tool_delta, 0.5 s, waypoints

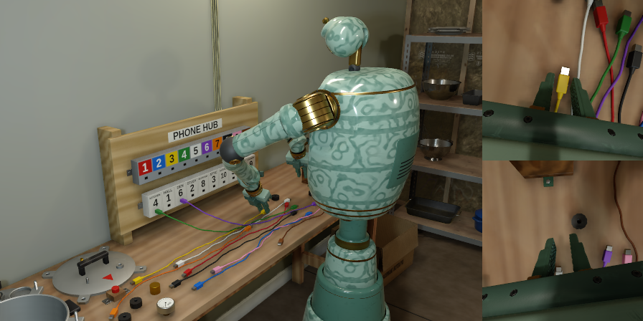R 266 707 1901, 21 91 36, 87 -1 -49, 23. L 82 799 1733, 31 87 39, 79 0 -62, 26. Base. Camera 818, -1 32 95, 100 2 0

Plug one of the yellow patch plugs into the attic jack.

R500500500 L499500502500499499474 B500500500
